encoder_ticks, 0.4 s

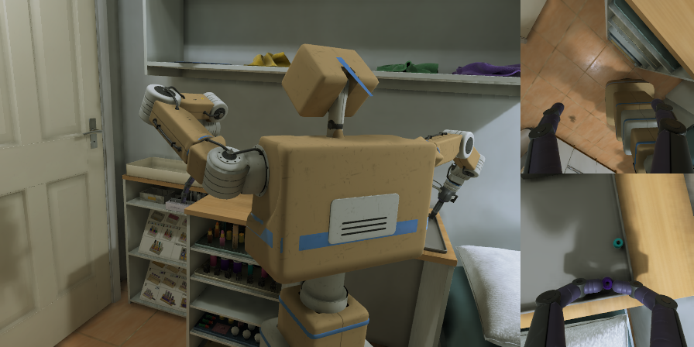R joints -49 110 -38 47 39 55 -166, 283 -720 8, 28 19 -94, 56 -83 0, 11, tips 0 -14 130, 0 14 130. L joints 122 26 -106 98 -84 25 -110, 409 216 136, 0 0 -100, 0 -100 0, 126, tips 0 75 146, 0 -74 147. Torso joints 388. Base. Camera -692 529 521, 88 -41 -25, -41 -91 5
1492,3304,1613,2586,2495,2672,164,11,0,-14,130,0,14,130,3433,2339,847,3159,1094,2329,795,126,0,75,146,0,-74,147,388,0,0,2048

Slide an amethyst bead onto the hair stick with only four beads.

1508,3309,1597,2589,2501,2676,171,0,0,-12,129,0,11,129,3433,2340,847,3159,1094,2329,795,126,0,75,146,0,-74,147,388,0,0,2048
